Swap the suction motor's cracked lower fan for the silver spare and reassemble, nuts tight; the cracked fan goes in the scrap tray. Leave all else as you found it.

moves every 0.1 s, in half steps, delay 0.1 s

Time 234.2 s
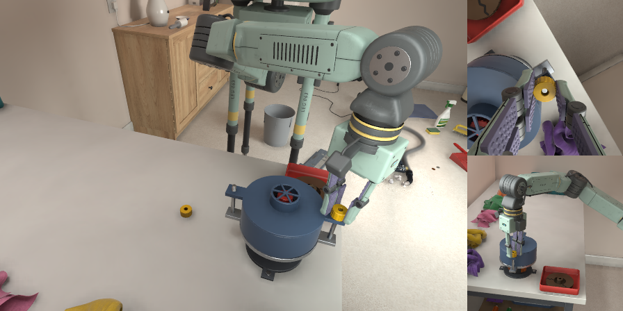C536 R548586331500600500555500417023e491541400

R500500500500618500500e498504499
R500500500500604500500
R500500500500564500500
hold
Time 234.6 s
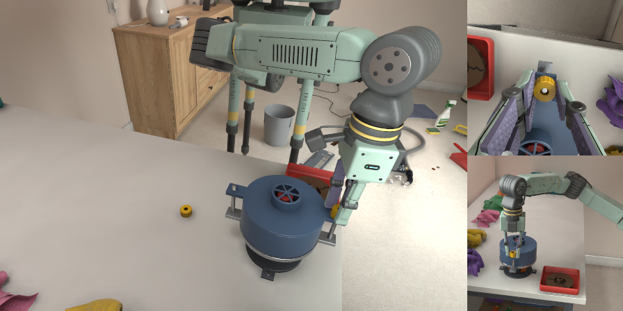C536 R547586331500600500476500403023e491541400

hold
hold
R503500500500502500518
hold
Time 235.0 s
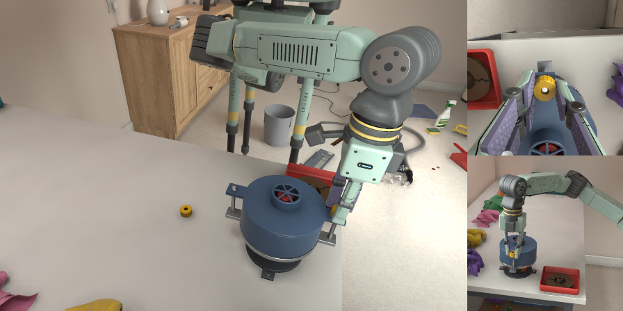C536 R547586331499600500466500406023e491540400

hold
R498500499
hold
hold
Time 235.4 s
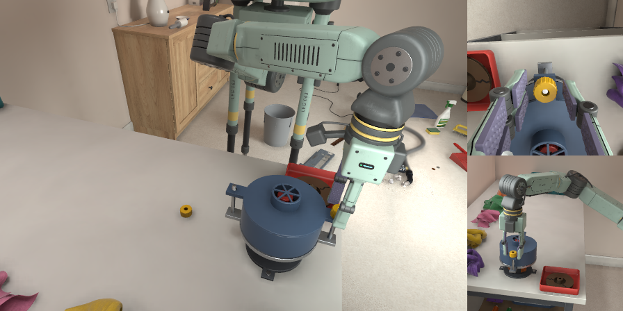C536 R548586331499600500465500406041e491540400

hold
hold
R500484500500474500500
R496464502500446500500
R474442511500420500500
